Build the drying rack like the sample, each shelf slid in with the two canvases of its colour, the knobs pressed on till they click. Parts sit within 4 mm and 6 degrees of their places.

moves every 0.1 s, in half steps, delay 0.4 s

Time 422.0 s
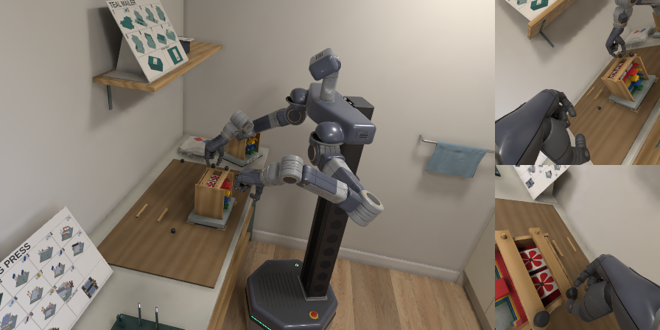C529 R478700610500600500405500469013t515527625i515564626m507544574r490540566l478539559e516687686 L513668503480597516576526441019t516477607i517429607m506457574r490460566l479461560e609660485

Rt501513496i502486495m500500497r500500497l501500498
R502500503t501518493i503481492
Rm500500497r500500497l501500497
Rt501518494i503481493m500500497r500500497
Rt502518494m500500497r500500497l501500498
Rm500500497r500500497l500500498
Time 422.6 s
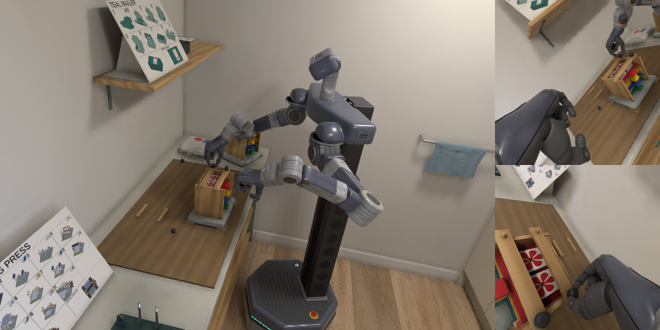C529 R478701610500600500405500469006t515531624i516560625m507544572r490540564l479539558e516687686 L513668503480597516576526441019t516477607i517429607m506457574r490460566l479461560e609660485

hold
Rm500500497r500501497l500500498
hold
Rm500500497l500501498
Rm500500497r499501498
R504500502
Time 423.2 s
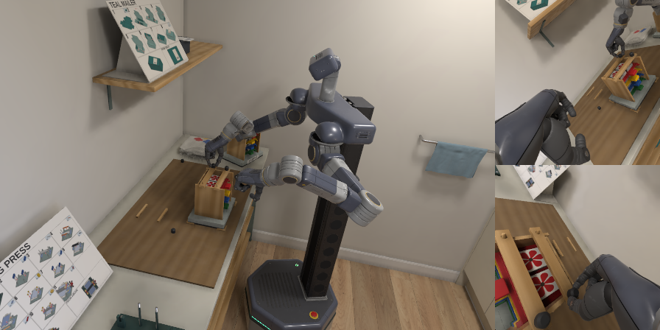C529 R478701610500600500405500469006t515531624i516559625m507544567r490540559l479539554e516687687 L513668503480597516576526441019t516477607i517429607m506457574r490460566l479461560e609660485

hold
Rm500501499r500502499l500501499
hold
hold
R504494502
R504492502
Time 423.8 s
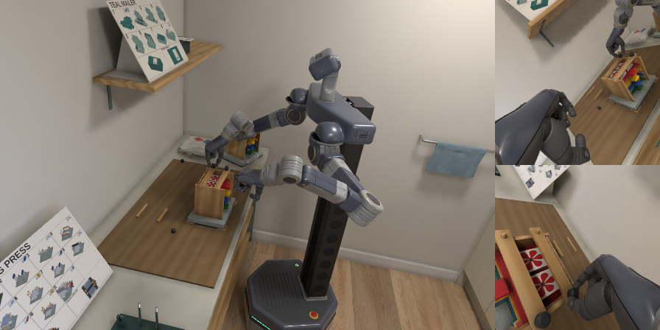C529 R478701610500600500405500469006t515531624i516560625m507545562r490543556l478541551e516687687 L513668503480597516576526441019t516477607i517429607m506457574r490460566l479461560e609660485

hold
R501494502
hold
hold
R502500503
R502502503t502514496i502486495
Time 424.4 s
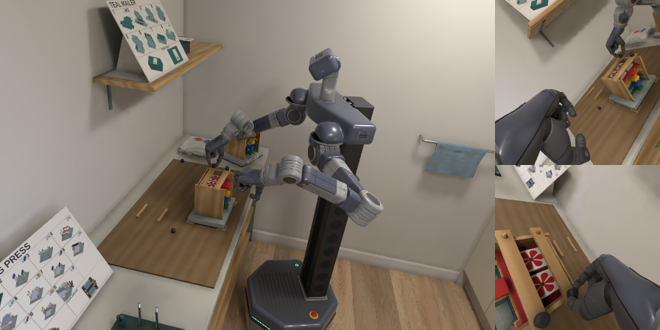C529 R479700610500600500405500469007t515531624i516559625m507545562r490543556l478541551e516687686 L513668503480597516576526441019t516477607i517429607m506457574r490460566l479461560e609660485

R502502503t501505499i501495499
Rt500499500i500501500
Rt500498500i500502500
Rt500496500i500502500
Rt500495500i500503500
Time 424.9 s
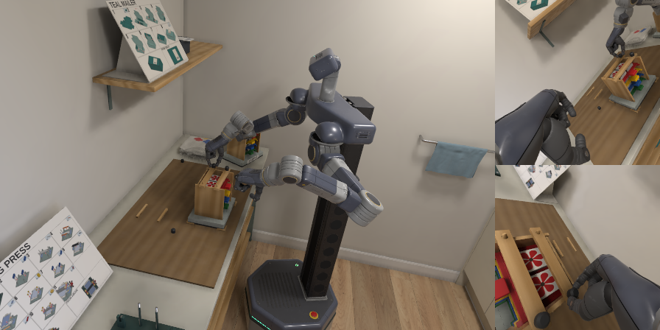C529 R478701610499600500405500469007t515531624i516560625m507545562r490543556l478541551e516687686 L513668503480597516576526441019t516477607i517429607m506457574r490460566l479461560e609660485

Ri499507499m500499505r500498504l500500503
Rm500499504r500499504l500499503
Ri500504500m499499507r500498507l501498506
Rm499499507l501499503
Rm500499506r500500503l500500503
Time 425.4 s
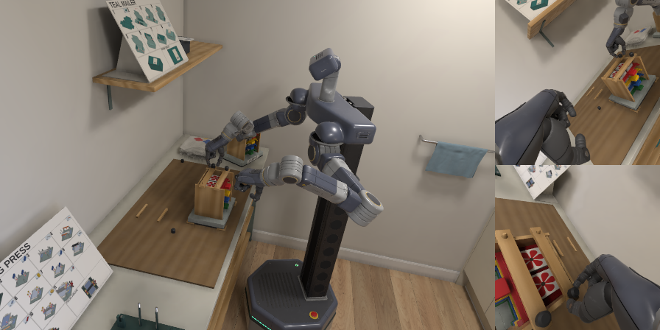C529 R479701610500600500405500469014t515526624i515564626m507545562r490543556l478541551e516687686 L513668503480597516576526441019t516477607i517429607m506457574r490460566l479461560e609660485

Rr500500502l500500502
Rm500500502r500500502
hold
Rr500500502l501500501
R501496502
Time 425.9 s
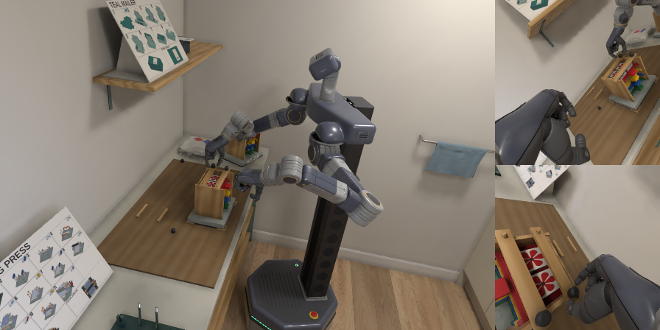C529 R479701610500600500405500469017t515525624i515570626m507543573r490541564l478540558e516687686 L513668503480597516576526441019t516477607i517429607m506457574r490460566l479461560e609660485

R500478503e488482501
R493460510t501499500
R467458529
R440470546t500499500
R423490561
R418506567
R420516570e518500531
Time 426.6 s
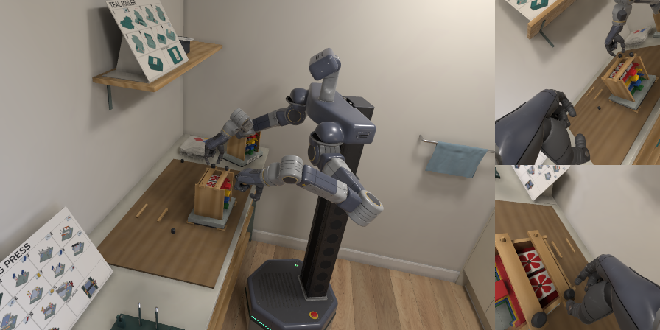C529 R478697611500600500405500469017t515525624i515570626m506543574r490541566l479540559e514684687 L513668503480597516576526441019t516477607i517429607m506457574r490460566l479461560e609660485

R424522572e517498530
R426526576e515500524
R429528576e513502518
R433532578e512504513
R437534580e511502512
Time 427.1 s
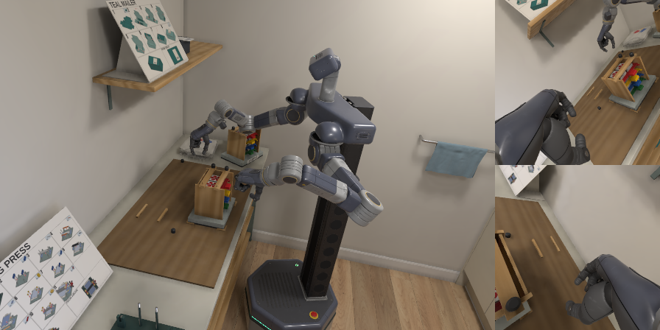C529 R455695628500600500405500469018t515524624i515570626m506543574r490541566l479540559e518681696 L513668503480597516576526441019t516477607i517429607m506457574r490460566l479461560e609660485

R442538584e509500513
R449540586
R456542589
R461544590
R470548591
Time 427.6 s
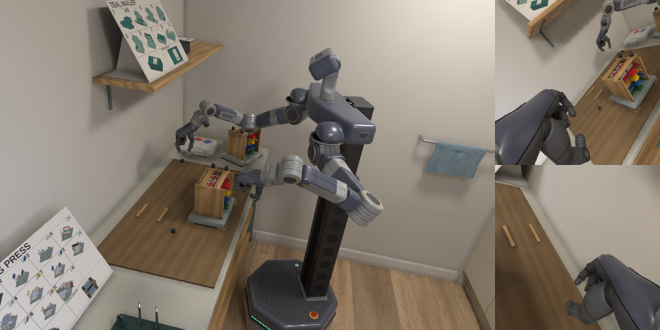C529 R438703647500600500405500469018t515524624i515570626m506543574r490541566l479540559e520682699 L513668503480597516576526441019t516477607i517429607m506457574r490460566l479461560e609660485

R480550591
R489552594
R497554594e513502511
R506558590e514504512
R512558588
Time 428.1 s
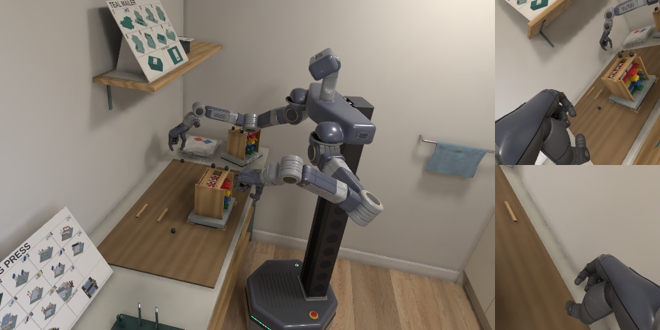C529 R425717673500600500405500469018t515524624i515570626m506543574r490541566l479540559e523683701 L513668503480597516576526441019t516477607i517429607m506457574r490460566l479461560e609660485

R518556579
R518550566
R516542543
R511534522
R506518508
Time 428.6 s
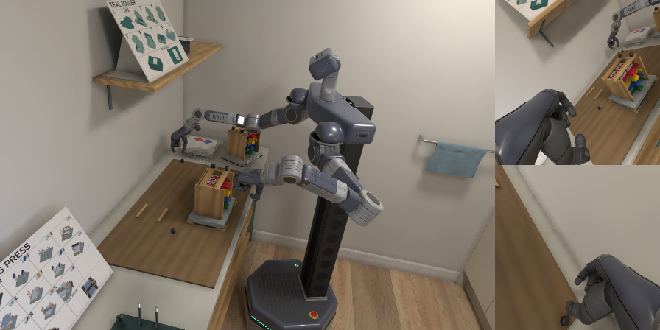C529 R425733698500600500405500469018t515524624i515570626m506543574r490541566l479540559e527685704 L513668504480597516576526441019t516477607i517429607m506457574r490460566l479461560e609660485

hold
hold
hold
hold
hold
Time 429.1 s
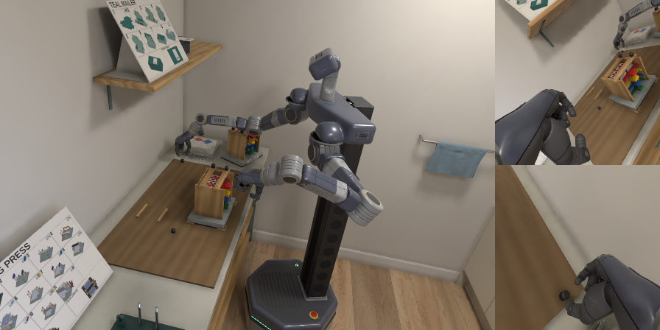C529 R428742706500600500405500469018t515524624i515570626m506543574r490541566l479540559e528687704 L513668504480597516576526441019t516477607i517429607m506457574r490460566l479461560e609660485

R502498499
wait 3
R502516499
R502532499
R503534498
R502528499t500504500i500495500
R503520500t500505500
R503512500i500494500
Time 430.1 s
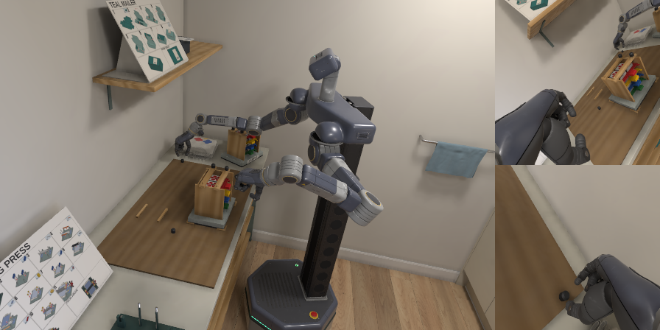C529 R428744706500600500405500469018t515524624i515570626m506543574r490541566l479540559e527688702 L513668504480597516576526441019t516477607i517429607m506457574r490460566l479461560e609660485

R503506500t500504500i500494500
Rt500504500i500494500
Rt500504500i501494500
Rt500501500i500497499
Rt500507498i501491497m500500499r500500498
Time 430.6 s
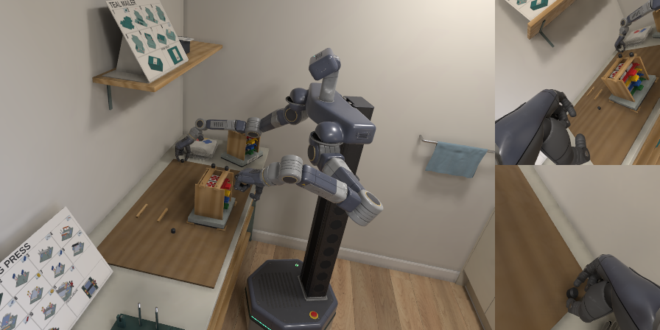C529 R428750706500600500405500469011t515528624i515565626m506543574r490541566l479540559e527689701 L513668504480597516576526441019t516477607i517429607m506457574r490460566l479461560e609660485

Rt501514495i502485494m500500497r500500497l500500497
Rt502519493i503483493r500500497
R502496499t502518494m500500497r500500497
R502490499t502519494i503483494m500500497r500500497l501501498
R503480500m500500497r500500497l501501498
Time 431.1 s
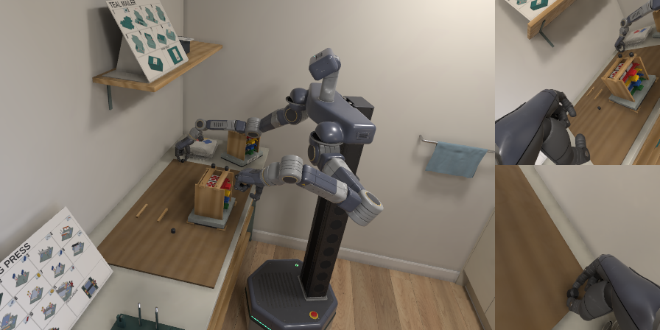C529 R428750705500600500405500469007t515530625i516560626m506543574r490541566l479540559e527689701 L513668503480597516576526441019t516477607i517429607m506457574r490460566l479461560e609660485

R501472502m500500497r500500497l500501498
R503470500
R503480500t502518494i503482493m500500497r500501497l500500498
R503492500
Rm500500497l500501498
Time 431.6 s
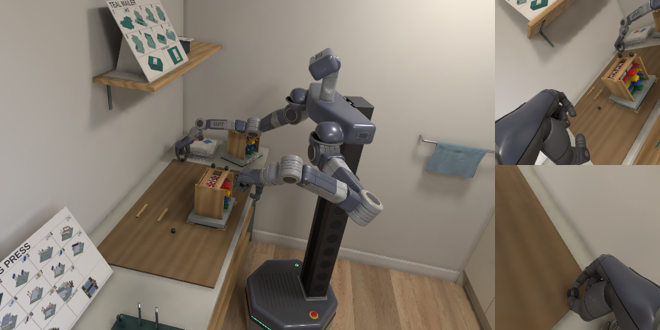C529 R428748705500600500405500469005t515531624i516559625m506543569r490540561l479540555e527689701 L513668504480597516576526441019t516477607i517429607m506457574r490460566l479461560e609660485

Rr499501498
hold
Rm500501499r500501499l500500499
hold
hold
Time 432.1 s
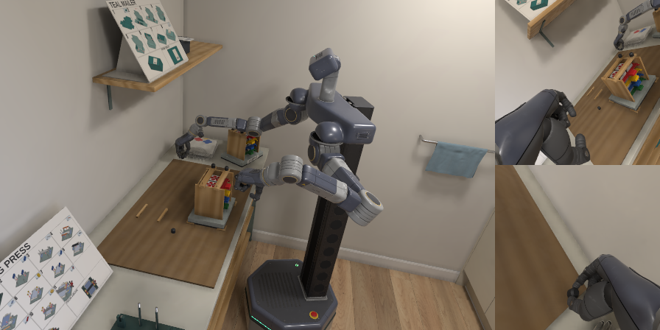C529 R428744705500600500405500469005t515531624i516559625m507544564r490542557l478542552e528688702 L513668504480597516576526441019t516477607i517429607m506457574r490460566l479461560e609660485

hold
R502480489
R498456474e500490510
R494436455e498484511
R493424439
R493418429
R495420425
R497424421
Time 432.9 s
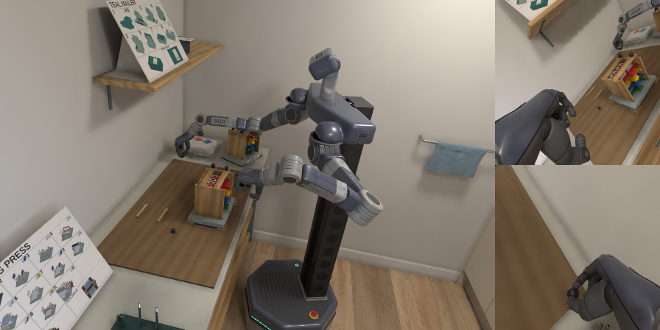C529 R427738701500600500405500469006t515531624i516559625m507545563r490542556l478542551e528686704 L513668504480597516576526441019t516477607i517429607m506457574r490460566l479461560e609660485

R499426417
R504430413e474474492
R507432411
R511436410
R516440407498500501500
